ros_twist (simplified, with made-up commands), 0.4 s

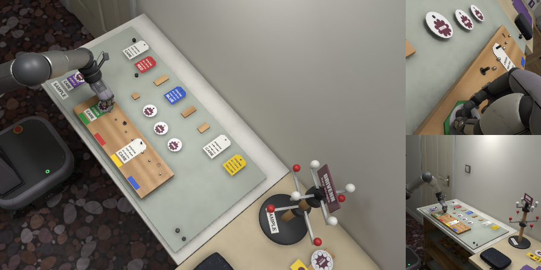R 402 -322 52, 1 0 -100, 0 -100 0, 4, tips 12 28 104, 13 52 105, 6 37 60, -8 34 53. Base. Camera 118 -1003 1314, 35 26 -90, 76 -63 11

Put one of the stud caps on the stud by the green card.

twist: {linear: {x: 0.000, y: 0.000, z: 0.016}, angular: {x: 0.00, y: 0.00, z: 0.00}}
gripper: {position: 0.012}
thumb: {thumb_x: -0.001, thumb_y: -0.019, thumb_z: 0.001}
index: {index_x: -0.001, index_y: 0.022, index_z: 0.001}
middle: {middle_x: 0.000, middle_y: 0.000, middle_z: 0.000}
ring: {ring_x: 0.000, ring_y: 0.000, ring_z: 0.000}
cmd_vel: {linear: {x: 0.000, y: 0.000}, angular: {z: 0.000}}
